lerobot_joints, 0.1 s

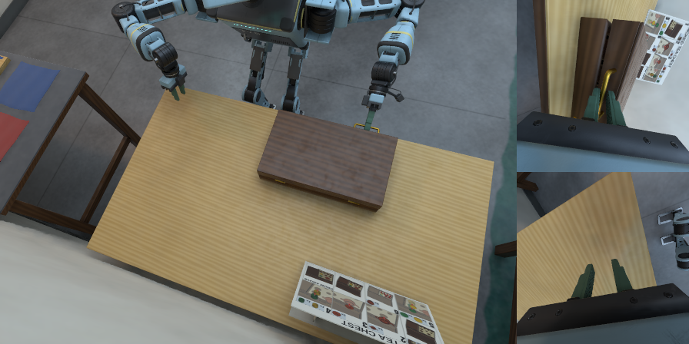R joints 127 58 -86 123 87 -91 -15, 472 -251 90, 18 0 -98, -97 17 -18, 32. L joints 128 123 -104 131 62 -26 -68, 412 530 88, 87 1 -50, 50 -1 87, 13. Torso joints 313. Base. Camera 1070 459 1222, -30 -22 -93, -33 94 -11
{"right_j1.pos": 127.5, "right_j2.pos": 57.6, "right_j3.pos": -85.9, "right_j4.pos": 123.0, "right_j5.pos": 86.7, "right_j6.pos": -90.9, "right_j7.pos": -15.0, "right_grip.pos": 29, "left_j1.pos": 127.6, "left_j2.pos": 122.5, "left_j3.pos": -103.6, "left_j4.pos": 131.1, "left_j5.pos": 62.0, "left_j6.pos": -25.8, "left_j7.pos": -67.8, "left_grip.pos": 12, "t1.pos": 313.0, "forward.pos": 0.0, "left.pos": 0.0, "turn_left.pos": 0.0}

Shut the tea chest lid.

{"right_j1.pos": 127.5, "right_j2.pos": 57.6, "right_j3.pos": -86.0, "right_j4.pos": 123.0, "right_j5.pos": 86.7, "right_j6.pos": -90.9, "right_j7.pos": -15.1, "right_grip.pos": 29, "left_j1.pos": 127.7, "left_j2.pos": 122.5, "left_j3.pos": -104.3, "left_j4.pos": 131.0, "left_j5.pos": 61.2, "left_j6.pos": -25.3, "left_j7.pos": -67.5, "left_grip.pos": 12, "t1.pos": 313.1, "forward.pos": 0.0, "left.pos": 0.0, "turn_left.pos": 0.0}
